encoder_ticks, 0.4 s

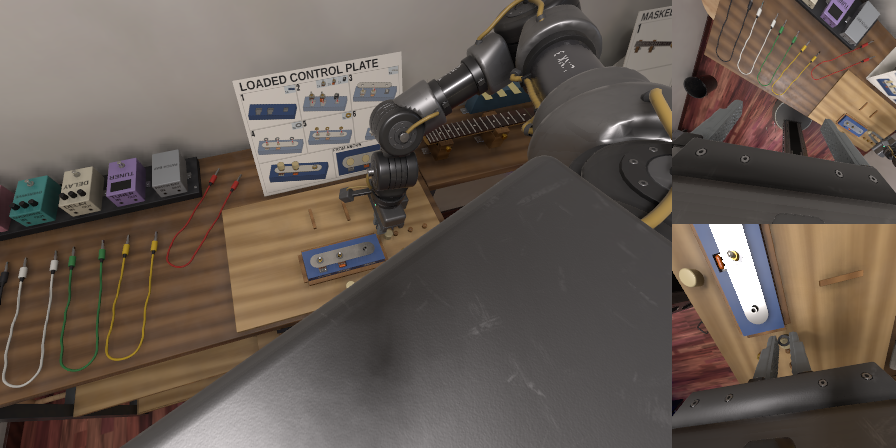R joints 78 53 -120 120 -58 -26 82, 350 -344 80, 0 0 -100, 94 -34 0, 16. L joints 134 20 -131 82 -74 43 143, 577 260 500, 0 0 -100, 0 -100 0, 110. Torso joints 919. Head -36 60. Camera 104 -39 747, 40 -29 -87, -58 -81 0
2930,2646,681,3419,1393,1750,2985,16,3567,2276,563,2979,1201,2537,3674,110,919,1643,2733

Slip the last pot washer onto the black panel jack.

2902,2553,681,3447,1371,1707,3107,16,3567,2276,564,2980,1201,2537,3675,110,918,1643,2733
